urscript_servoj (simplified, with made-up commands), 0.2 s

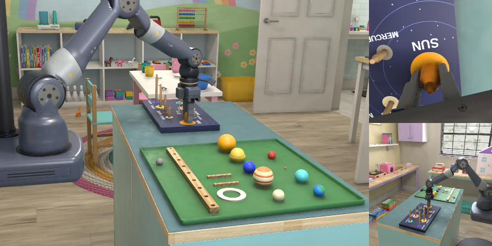R joints -22 51 68 0 61 -165, 565 205 43, 0 0 -100, 12 -99 0, 28. Torso joints 447. Base. Camera 104 -1400 523, 26 92 -29, 97 -26 3
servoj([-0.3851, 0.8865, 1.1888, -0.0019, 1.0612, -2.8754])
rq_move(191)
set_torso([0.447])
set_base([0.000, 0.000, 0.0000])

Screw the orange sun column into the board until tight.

servoj([-0.3857, 0.8867, 1.1880, -0.0021, 1.0625, -2.8563])
rq_move(204)
